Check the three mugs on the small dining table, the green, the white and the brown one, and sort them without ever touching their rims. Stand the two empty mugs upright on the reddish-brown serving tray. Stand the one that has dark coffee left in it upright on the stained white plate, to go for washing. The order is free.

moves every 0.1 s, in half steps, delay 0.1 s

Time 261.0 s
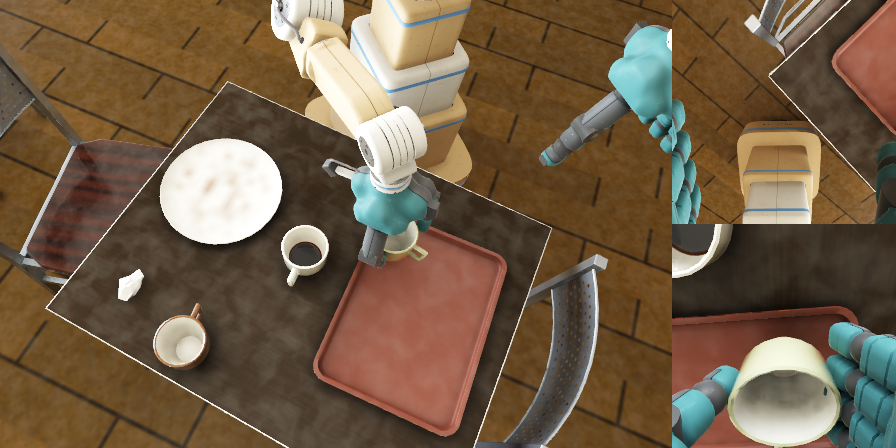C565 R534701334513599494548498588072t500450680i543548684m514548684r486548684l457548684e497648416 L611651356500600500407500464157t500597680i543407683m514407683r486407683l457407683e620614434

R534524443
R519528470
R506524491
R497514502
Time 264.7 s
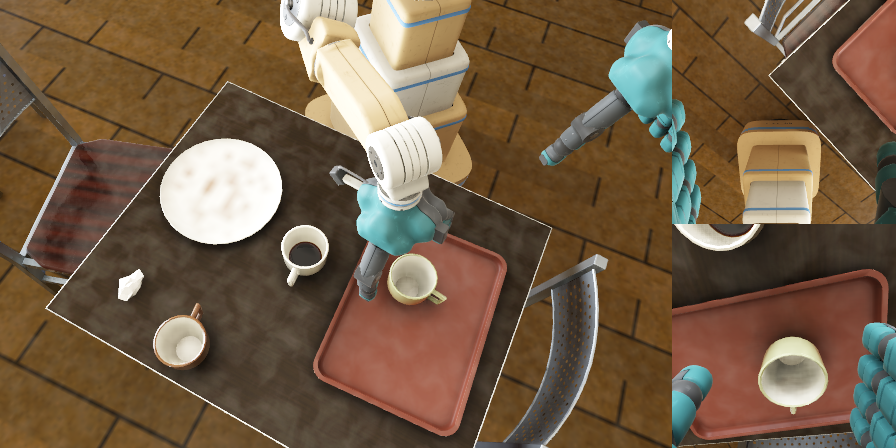C565 R530691325509599491563501578130t500421681i543577684m514577684r486577684l457577684e499640408 L611651356500600500407500464157t500597680i543407683m514407683r486407683l457407683e620614434

R417494528508548504500
R418500525509548506500
R419504526509548506500
R419508526509546503500t500499500
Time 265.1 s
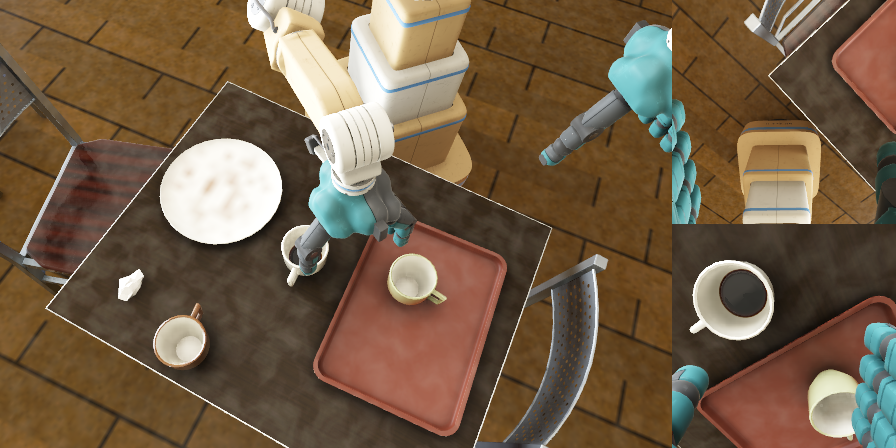C565 R511691330502600495587501550133t500419680i543578684m514578684r486578684l457578684e487641412 L611651356500600500407500464157t500597680i543407683m514407683r486407683l457407683e620614434

R423516526507540503500
R431524523506534501500
R454528517504524502500
R478526510503512501500
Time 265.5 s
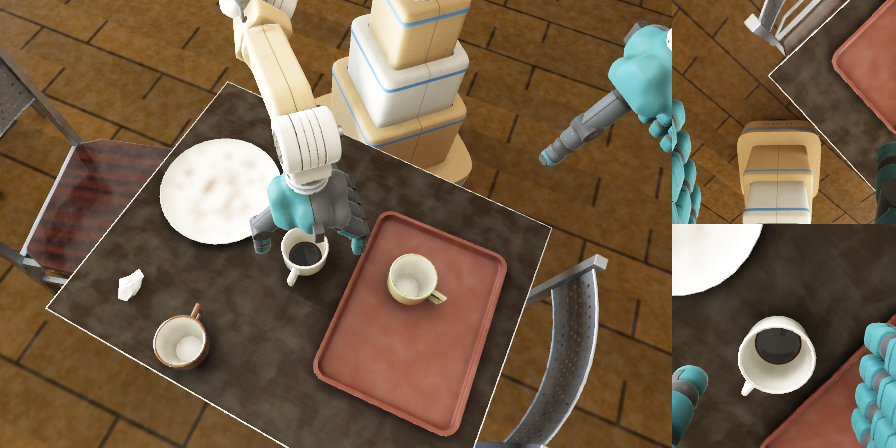C565 R495696335500600499597500522134t500418680i543578684m514578684r486578684l457578684e476640416 L611651357500600500407500464157t500597680i543407683m514407683r486407683l457407683e620614434

R496514505501504502500
R499502503
R501494502498500501500
R501494504
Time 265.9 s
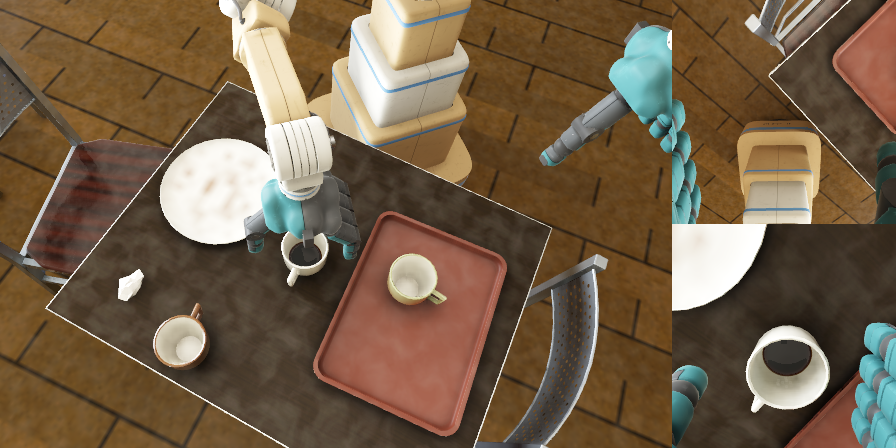C565 R493699336499600500598500519134t500418680i543578684m514578684r486578684l457578684e475641417 L611651356500600500407500464157t500597680i543407683m514407683r486407683l457407683e620614434

hold
R501498504t500502500i500499500m500499500r500499500l500499500
R506508501t500508500i500493500m500493500r500493500l500493500
R511522498t500512500i500489500m500489500r500489500l500489500
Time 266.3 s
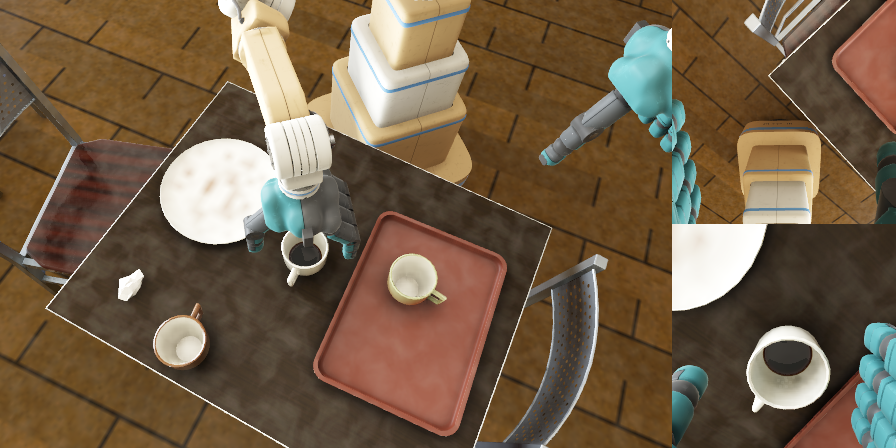C565 R493700336499600500598501519133t500419680i543577684m514577684r486577684l457577684e475641417 L611651357500600500407500464157t500597680i543407683m514407683r486407683l457407683e620614434

R509538499t500511500i500489500m500489500r500489500l500489500
R504548502500502500500i500497500m500497500r500497500l500497500
R501540504i500499500m500499500r500499500l500499500
R501526504499500498500t500501500i500499500m500499500r500499500l500499500
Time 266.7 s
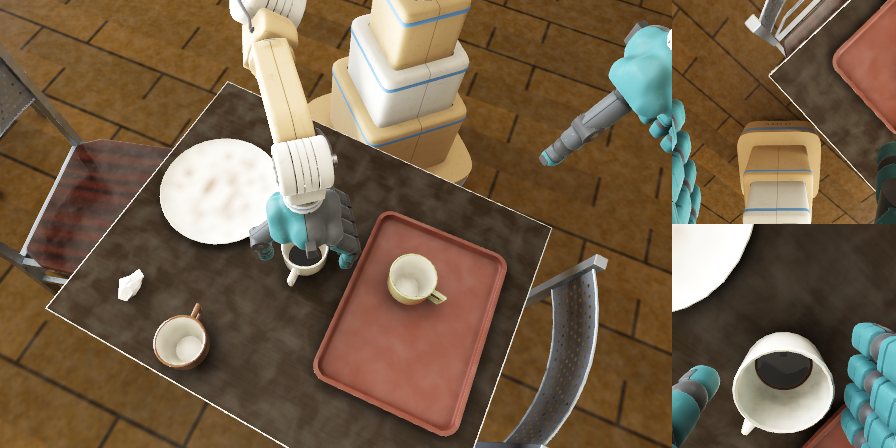C565 R494709335500600501598500518112t500430680i543568684m514568684r486568684l457568684e479643417 L611651356500600500407500464157t500597680i543407683m514407683r486407683l457407683e620614434

R501512504t500505500i500496500m500496500r500496500l500496500
hold
Rt500504500i500496500m500496500r500496500l500496500
Rt500504500i500499500m500499500r500499500l500499500
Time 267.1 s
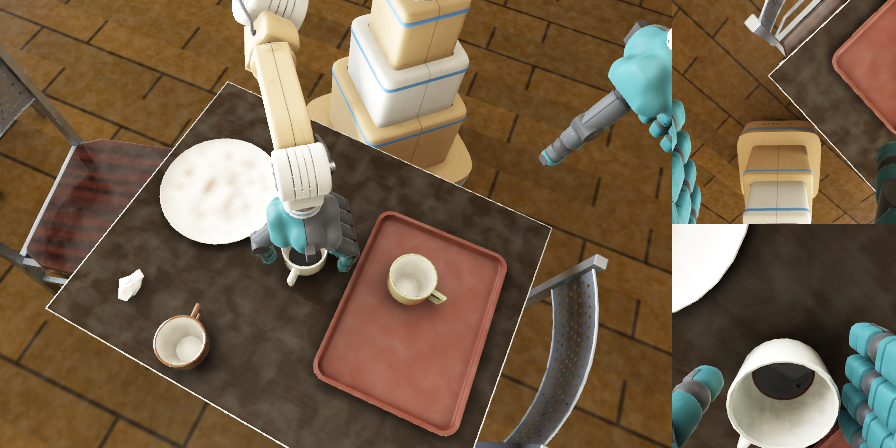C565 R495712335500600500598500518105t500433680i543564684m514564684r486564684l457564684e480644418 L611651356500600500407500464157t500597680i543407683m514407683r486407683l457407683e620614434

Rt500501500
R499496503t500506500i500495500m500495500r500495500l500495500
R499498503t500511500i500489500m500489500r500489500l500489500
Rt500512500i500489500m500489500r500489500l500489500
R502496503t500512500i500489500m500489500r500489500l500489500
R502496503t500512500i500489500m500489500r500489500l500489500
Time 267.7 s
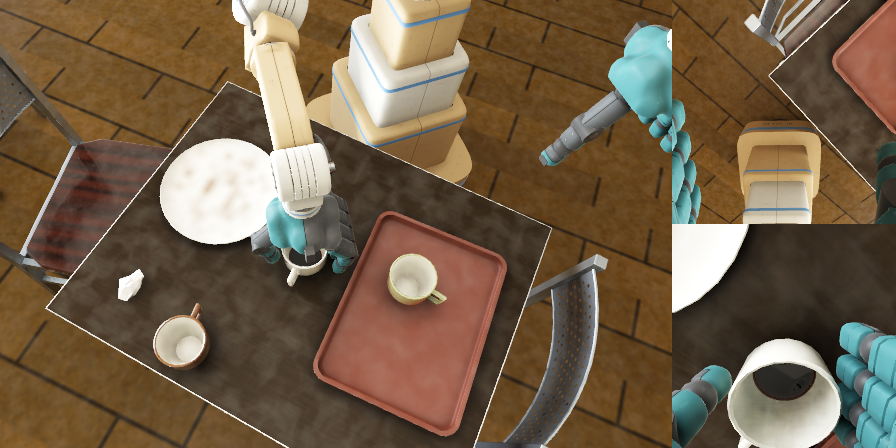C565 R494713335500600500598500518088t500442680i543555684m514555684r486555684l457555684e480644418 L611651356500600500407500464157t500597680i543407683m514407683r486407683l457407683e620614434

Rt500502500i500499500m500499500r500499500l500499500
Rt500507499i500498499m500498499r500498499l500498499
Rt500514498i500496499m500496499r500496499l500496499
Rt500518497i500493499m500493499r500493499l500493499
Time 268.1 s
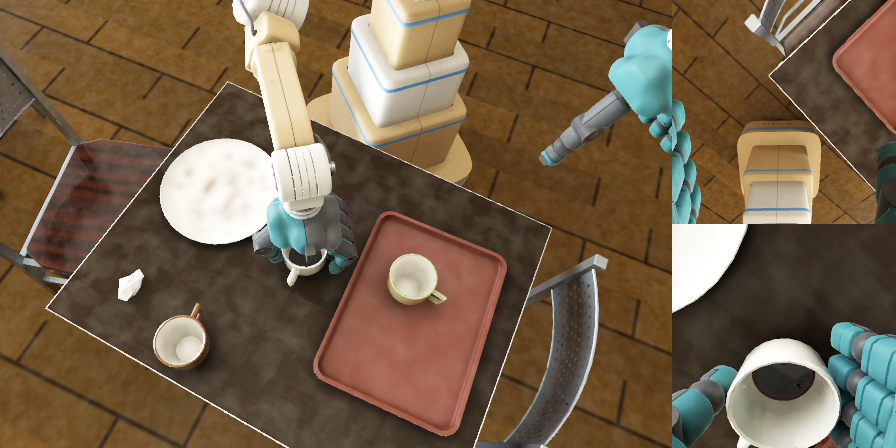C565 R494713335500600500598500518076t500447680i543550684m514550684r486550684l457550684e480644418 L611651356500600500407500464157t500597680i543407683m514407683r486407683l457407683e620614434

hold
Rt500518497i500491499m500491499r500491499l500491499
Rt500517498
hold
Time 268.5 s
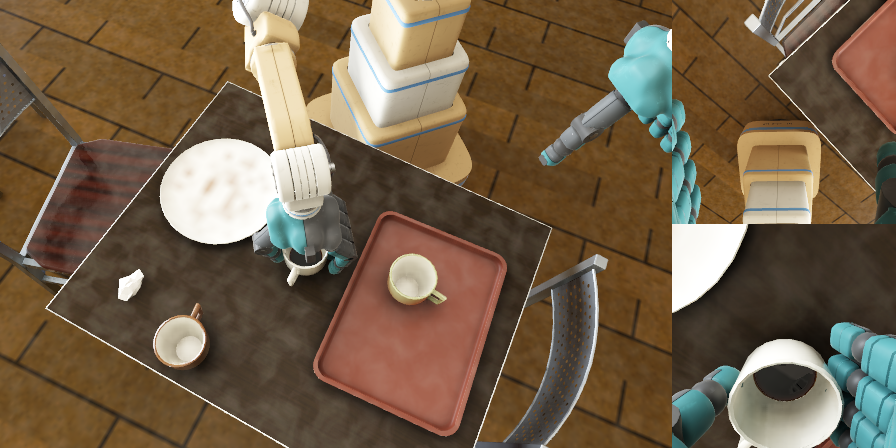C565 R494713335500600500598500518073t500450680i543549683m514549683r486549683l457549683e480644418 L611651356500600500407500464157t500597680i543407683m514407683r486407683l457407683e620614434

hold
hold
R502492503
hold
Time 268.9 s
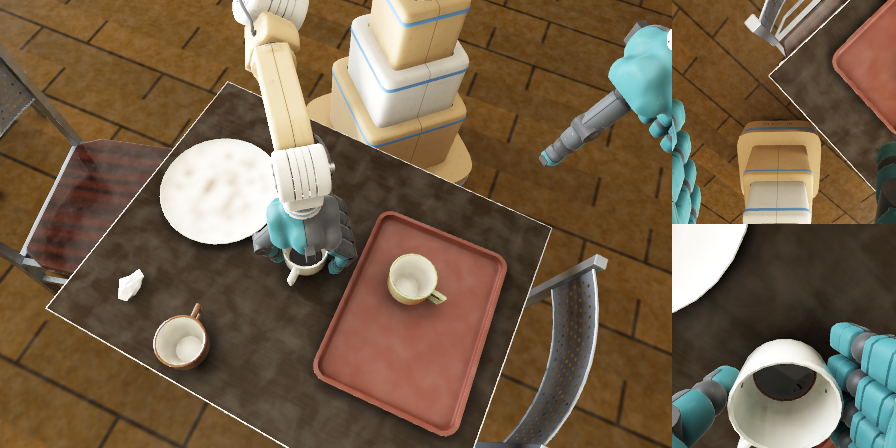C565 R494713335500600500598500518073t500450680i543549683m514549683r486549683l457549683e480644418 L611651356500600500407500464157t500597680i543407683m514407683r486407683l457407683e620614434

hold
hold
R501478504
R497462507
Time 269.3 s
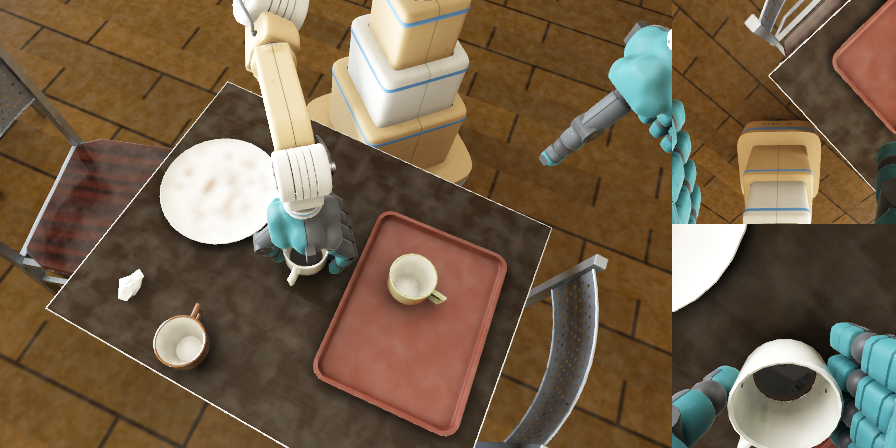C565 R495713335500600500598499518073t500450680i543549683m514549683r486549683l457549683e480644418 L611651356500600500407500464157t500597680i543407683m514407683r486407683l457407683e620614434

R482448517
R467446533
R446456549
R432472561
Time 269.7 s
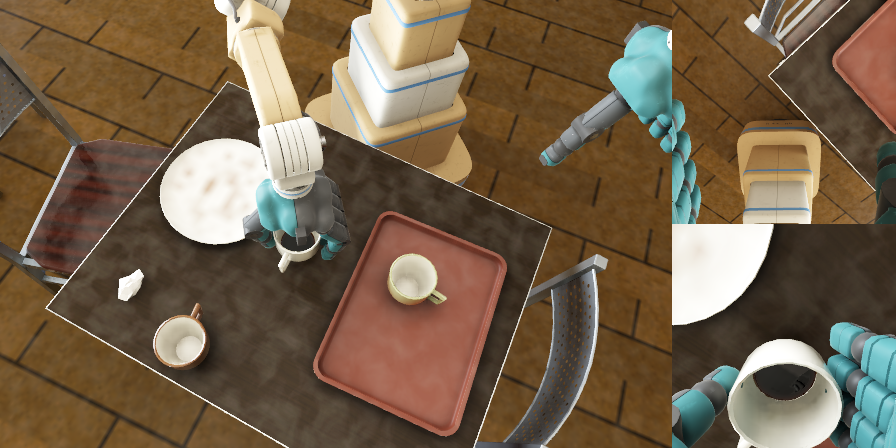C565 R490703339500600500598500518073t500450680i543549683m514549683r486549683l457549683e473643420 L611651356500600500407500464157t500597680i543407683m514407683r486407683l457407683e620614434

R424486566
R421492566
R421494566501500502500
R424496566
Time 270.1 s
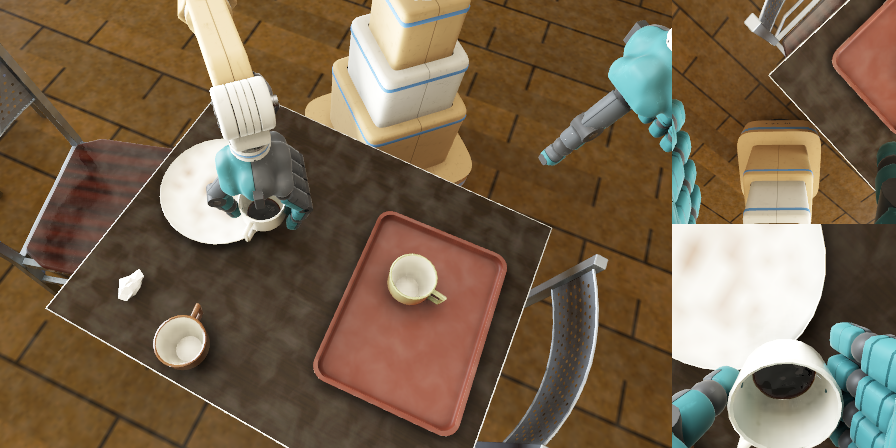C565 R473701353500600500598500518073t500450680i543549683m514549683r486549683l457549683e454638433 L611651357500600500407500464157t500597680i543407683m514407683r486407683l457407683e620614434

R426498565
R429502563
R438508554
R452516543
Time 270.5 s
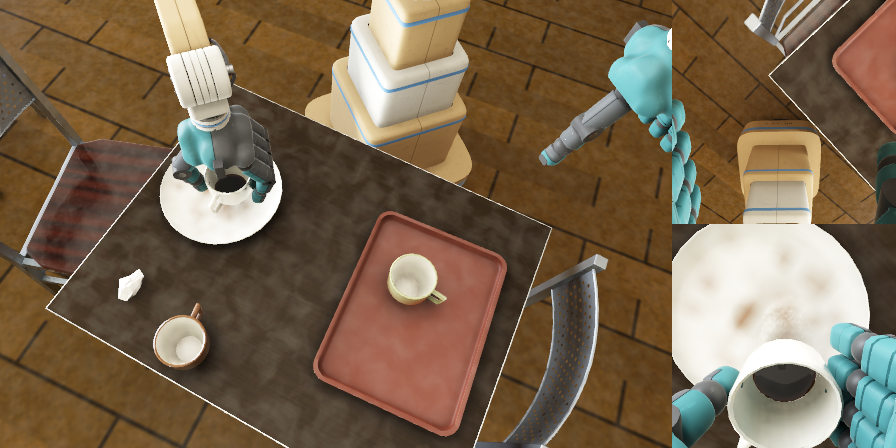C565 R457702367499600500598501518073t500450680i543549683m514549683r486549683l457549683e438627446 L611651357500600500407500464157t500597680i543407683m514407683r486407683l457407683e620614434

R472520526
R489520512
R497510507
hold
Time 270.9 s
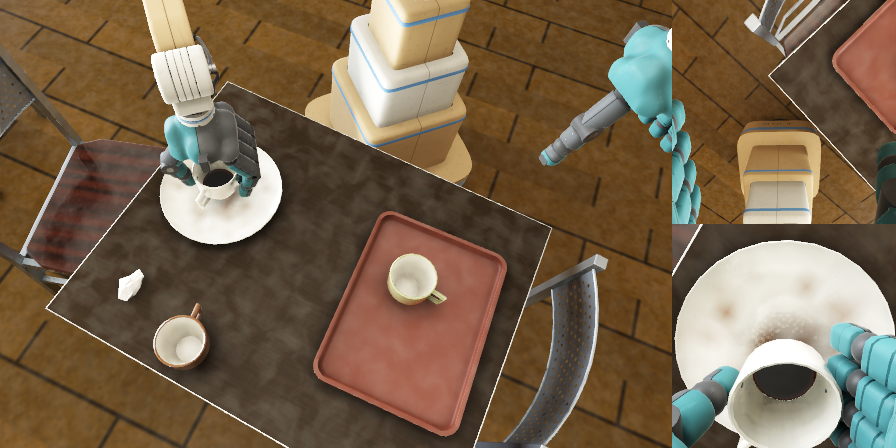C565 R451707371500600500598500518073t500450680i543549683m514549683r486549683l457549683e434625452 L611651356500600500407500464157t500597680i543407683m514407683r486407683l457407683e620613434

hold
hold
hold
R501498502500498500500
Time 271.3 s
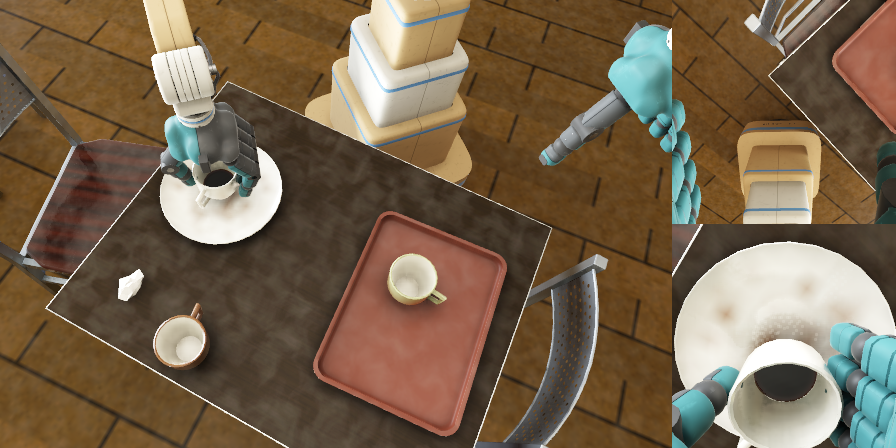C565 R451707371500600500598500518073t500450680i543549683m514549683r486549683l457549683e434625452 L611651357500600500407500464157t500597680i543407683m514407683r486407683l457407683e620614434

R501504502
R501506502
R502504503
R501504504
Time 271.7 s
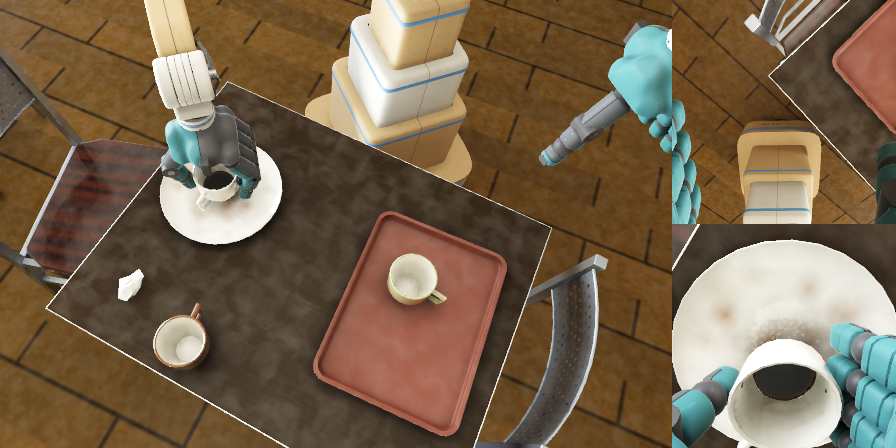C565 R451709371500600500598500519073t500450680i543549683m514549683r486549683l457549683e435627452 L611651356500600500407500464157t500597680i543407683m514407683r486407683l457407683e620614434

R501504504
R502494503
hold
hold
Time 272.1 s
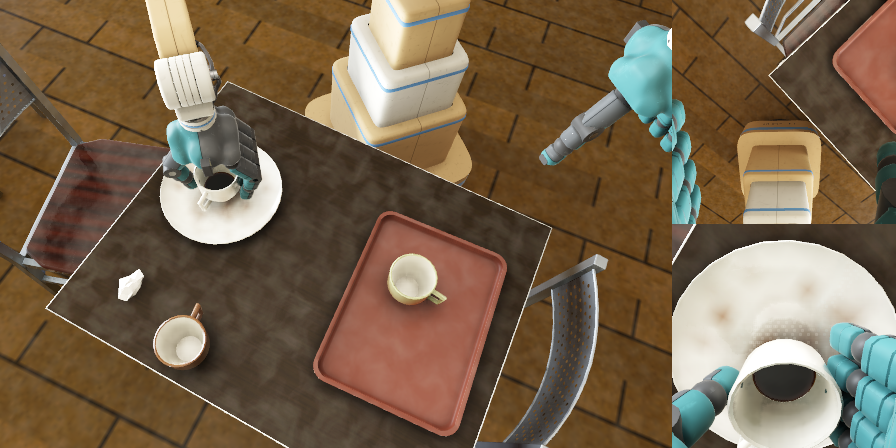C565 R451710371500600500598500519073t500450680i543548683m514548683r486549683l457548683e435628452 L611651357500600500407500464157t500597680i543407683m514407683r486407683l457407683e620614434

R499494503
hold
hold
R499496503t500516498i500493499m500492499l500493499
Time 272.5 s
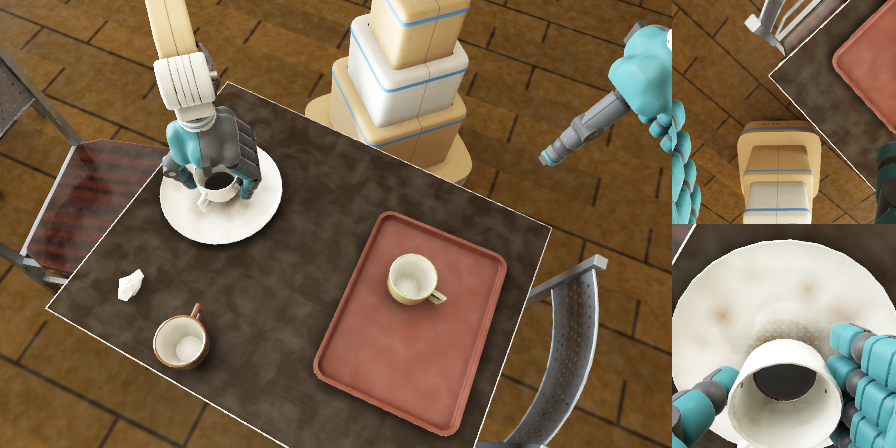C565 R451710371500600500598500519073t500450680i543548683m514548683r486549683l457548683e435628452 L611651356500600500407500464157t500597680i543407683m514407683r486407683l457407683e620614434

R499500503t500507500i500497500m500497500r500496500l500497500
Rt500499500i500501500m500501500r500501500l500501500
Rt500499500
Rt500499500i500502500m500502500r500502500l500502500
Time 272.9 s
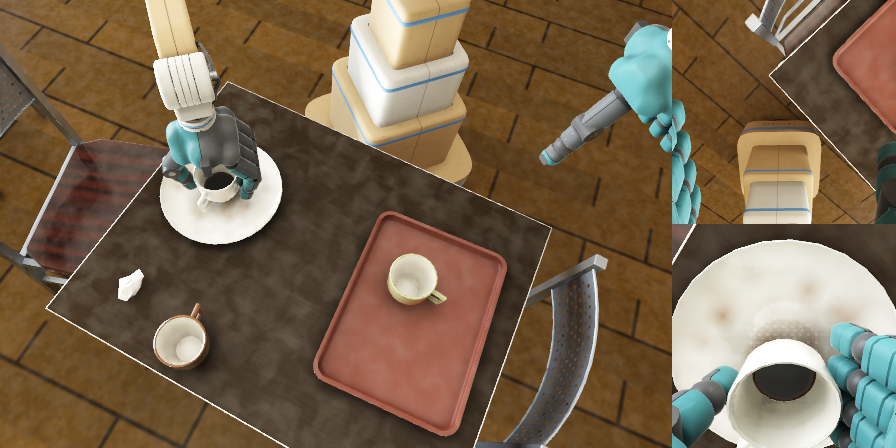C565 R451710371500600500598500519075t500448680i543549683m514549683r486549683l457549683e435628452 L611651357500600500407500464157t500597680i543407683m514407683r486407683l457407683e620614434

Rt500498500i500502500m500502500r500502500l500502500
Rt500496500i500504500m500504500r500504500l500504500
R501492502t500496500i500503500m500502500l500502500
R502474503t500492500i500507500m500507500r500508500l500507500
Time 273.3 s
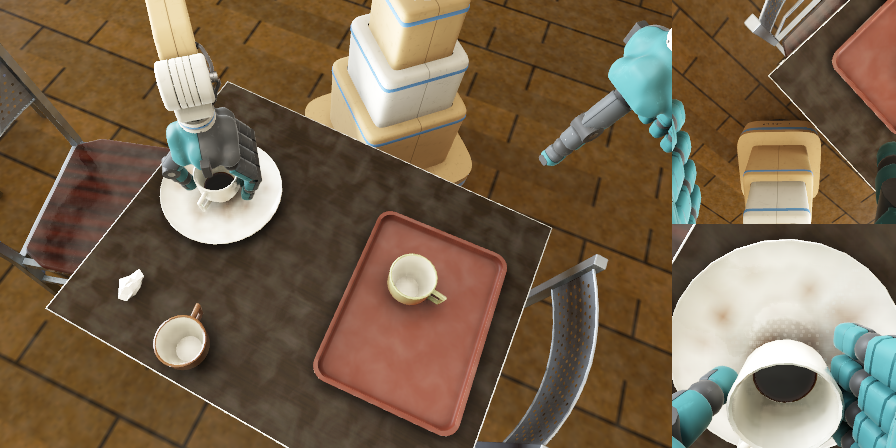C565 R451711371500600500598500519080t500446680i543552683m514552683r486552683l457552683e436628452 L611651356500600500407500464157t500597680i543407683m514407683r486407683l457407683e620613434

R502450503t500487500i500512500m500512500r500512500l500512500
R499424503500502500500t500483500i500516500m500516500r500516500l500516500
R499406498497504499500t500481500i500517500m500517500r500517500l500517500
R498400479494508499500t500482500i500515500m500515500r500515500l500515500
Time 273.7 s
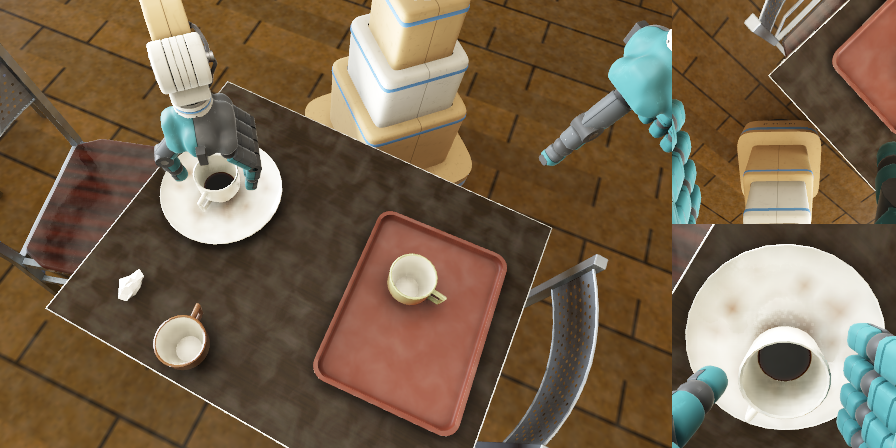C565 R451699371499600500598501518106t500434680i543566684m514566684r486566684l457566684e432620451 L611651356500600500407500464157t500597680i543407683m514407683r486407683l457407683e620614434

R496404459491512497500i500510500m500510500r500510500l500510500
R494418438486516497500
R493430422484518499500
R491440416482520498500
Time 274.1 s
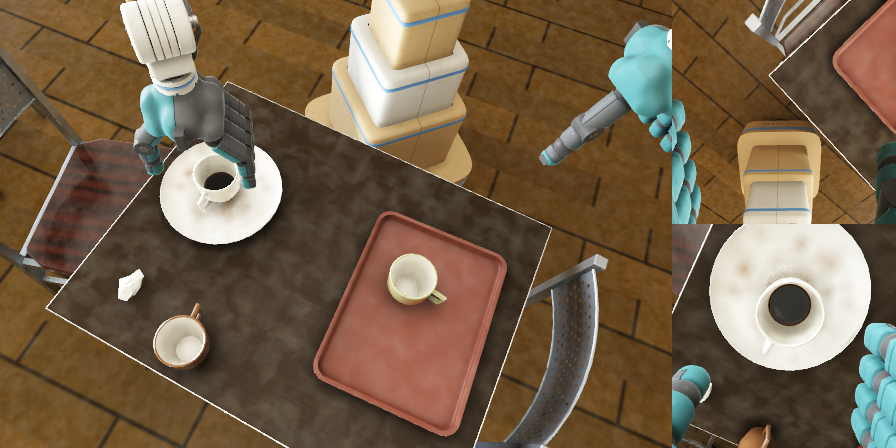C565 R450680359500600491600501508132t500420680i543578684m514578684r486578684l457578684e428604447 L611651357500600500407500464157t500597680i543407683m514407683r486407683l457407683e620613434

R494446412480522499500
R494450412479522502500
R494450410478524503500
R494452410478524503500
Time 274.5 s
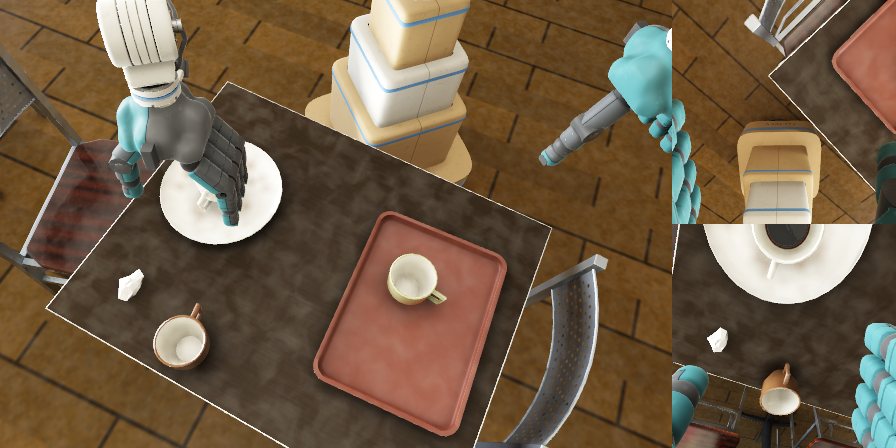C565 R448669339498597478600500491133t500419680i543578684m514578684r486578684l457578684e433607437 L611651356500600500407500464157t500597680i543407683m514407683r486407683l457407683e620614434

R494452410479522505500
R495452411480520506500
R495452411482518505500
R495456419485516506500
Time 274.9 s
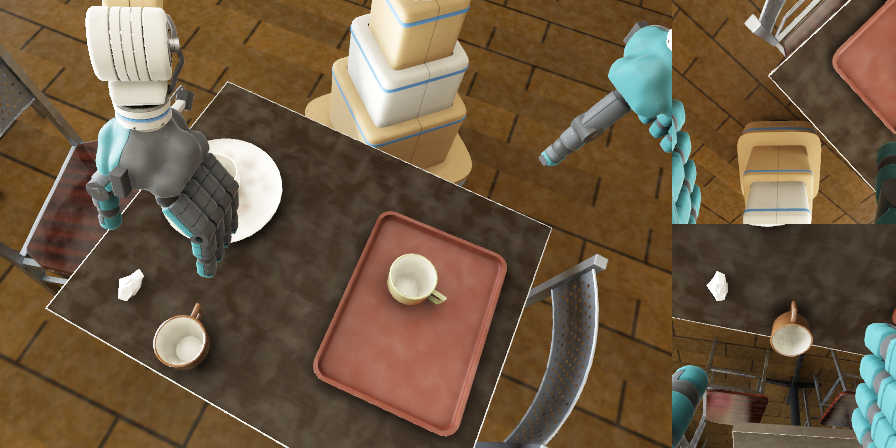C565 R446659318491593466597500475134t500419680i543578684m514578684r486578684l457578684e443611425 L611651356500600500407500464157t500597680i543407683m514407683r486407683l457407683e620614434

R498460429487512506500
R498470448491508504500
R499478467492504503500
R499488488495502503500
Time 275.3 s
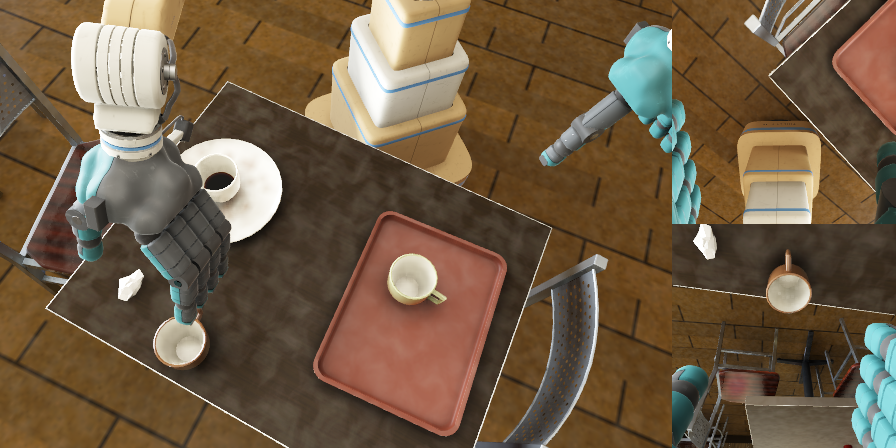C565 R445652302487591460594499467134t500419680i543578684m514578684r486578684l457578684e455610412 L611651356500600500407500464157t500597680i543407683m514407683r486407683l457407683e620614435

R501494502
hold
hold
hold
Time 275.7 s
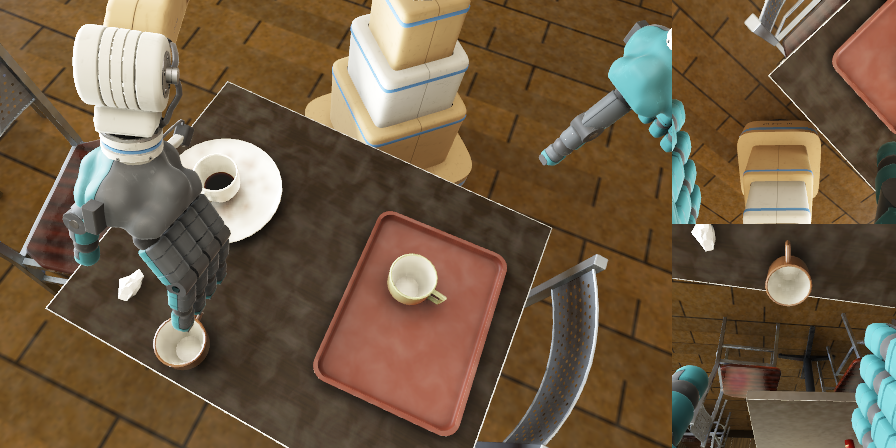C565 R445651301485590459594500467134t500419680i543578684m514578684r486578684l457578684e457610410 L611651357500600500407500464157t500597680i543407683m514407683r486407683l457407683e620614435

R501502504e517506486 L503504505e500488493
R501512504e517516486 L502514506e500500493
R501526504e515528487 L501528504e500514493
R501536504e515538487 L501536504e498522494
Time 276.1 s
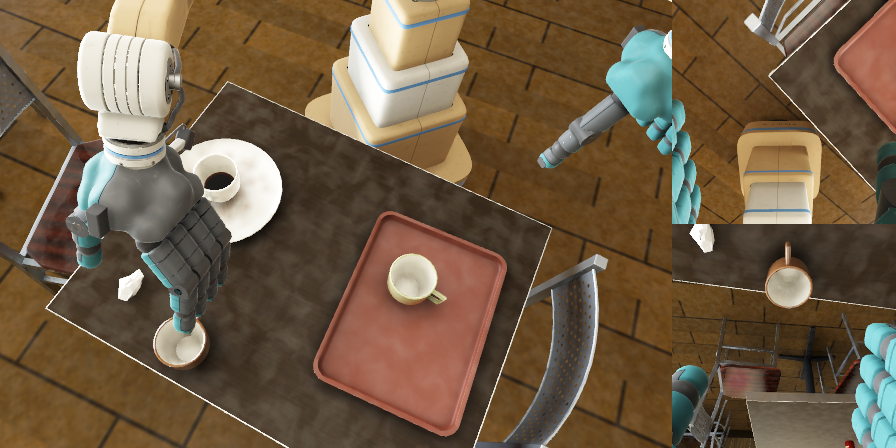C565 R445654301485590459594500467134t500419680i543578684m514578684r486578684l457578684e457612410 L611654357500600500407500464157t500597680i543407683m514407683r486407683l457407683e620616435

R501544504e514542488 L501546504e498528494
R501542504e514542488 L501546504e498526494
R502536506e514540488 L501540504e500524493
R502530506e513536487 L501534504500500500500e500520490
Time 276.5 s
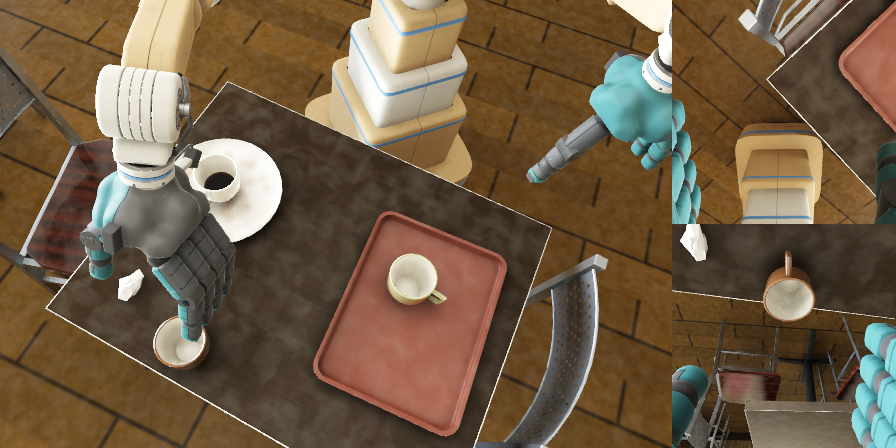C565 R445665301485590459594500467134t500419680i543578684m514578684r486578684l457578684e457621410 L611665356500600500407500464157t500597680i543407683m514407683r486407683l457407683e620625435

R500530507e514536485 L502538506e500522490
R501532504e514536485 L502538506e502522492
R501532504e514536485 L501538504501500502500e502522492
R501532504e513538487 L501540504e500524490
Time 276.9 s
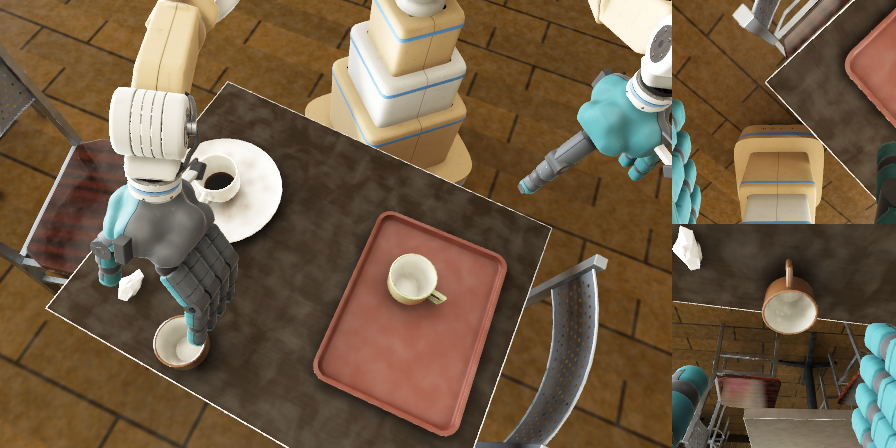C565 R445673301485590459594500467134t500419680i543578684m514578684r486578684l457578684e457629410 L611674356500600501407500464157t500597680i543407683m514407683r486407683l457407683e620634434

R502534506e513540487 L503544505e502528492
R502534506e514540488 L501544504e500528493
R501530504e513538487 L501540504501500502500e499524491
R501532504e514540485 L500542507503500501500e500526490
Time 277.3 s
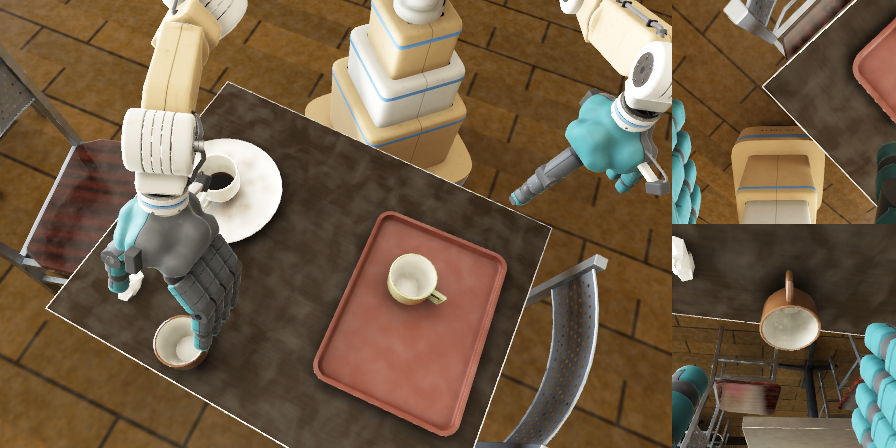C565 R445681301485590459594500467134t500419680i543578684m514578684r486578684l457578684e456638410 L611684356499600501407500464157t500597680i543407683m514407683r486407683l457407683e620643434

R501536504e513542487 L502546506e500530490
R501538504e511542488 L501550504e500532493
R501530504e511538488 L501544504501500502500e502528492
R501524504e510536486 L501536504e502524489
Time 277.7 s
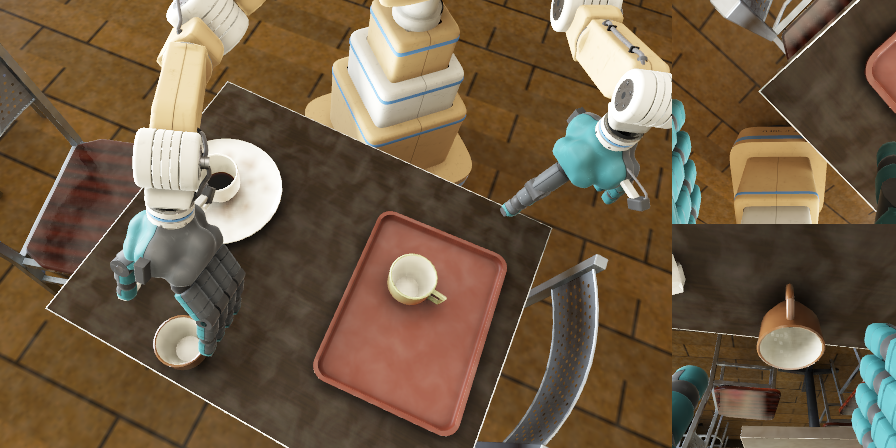C565 R445690301485590459594500467134t500419680i543578684m514578684r486578684l457578684e455647410 L611695356499600503407500464157t500597680i543407683m514407683r486407683l457407683e620653433

R501516504e510532486 L502526506e502520489
Re513518487 L502510506e500504490
L501500504500500500500
hold
